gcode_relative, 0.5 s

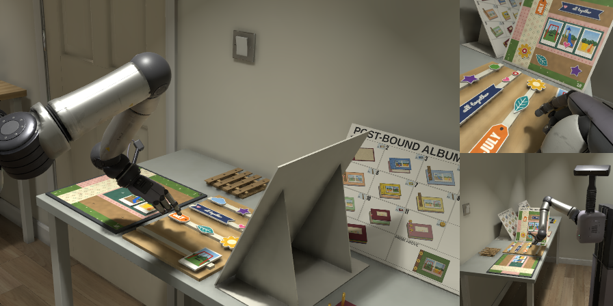R 436 -266 870, 53 -20 -82, -35 -94 0, 43, tips 13 1 104, 12 77 105, 5 36 62, -9 34 55. Base. Camera -723 -888 1509, 87 35 -35, 38 -92 3

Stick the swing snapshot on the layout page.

G91 G1 X-82.1 Y-86.1 Z0.7 A-0.3 B-0.4 C0.3 S42.8
